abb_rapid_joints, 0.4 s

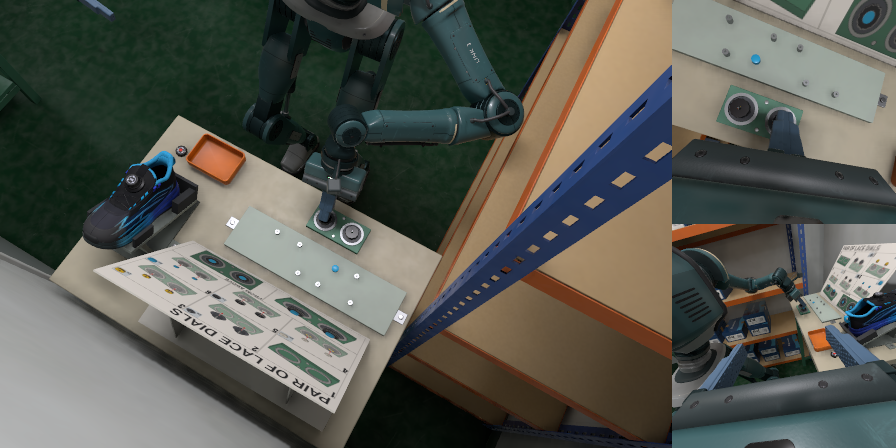R joints 2 48 25 121 -50 87 -50, 324 -237 247, 6 97 -22, 100 -6 2, 110. L joints 33 58 -41 125 -140 86 58, 461 279 50, 51 7 -86, 14 -99 0, 0. Torso joints 386. Base. Camera 778 473 1015, -30 -16 -94, -50 87 1
T_ROB_R: MoveAbsJ [1.6,48.1,25.0,120.9,-49.8,87.5,-49.8], vmax, fine, tool0;
T_ROB_R: g_MoveTo 110.0;
T_ROB_L: MoveAbsJ [33.2,58.0,-40.9,124.9,-140.4,86.1,58.0], vmax, fine, tool0;
T_ROB_L: g_MoveTo 0.0;
Set_torso [385.6];
Set_base [0.0,0.0,0.0];

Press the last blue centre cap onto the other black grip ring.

T_ROB_R: MoveAbsJ [1.6,48.0,25.0,120.9,-49.9,87.5,-49.9], vmax, fine, tool0;
T_ROB_L: MoveAbsJ [37.6,57.1,-39.1,117.5,-135.1,87.2,53.0], vmax, fine, tool0;
T_ROB_L: g_MoveTo 27.0;
Set_base [0.0,0.2,0.0];
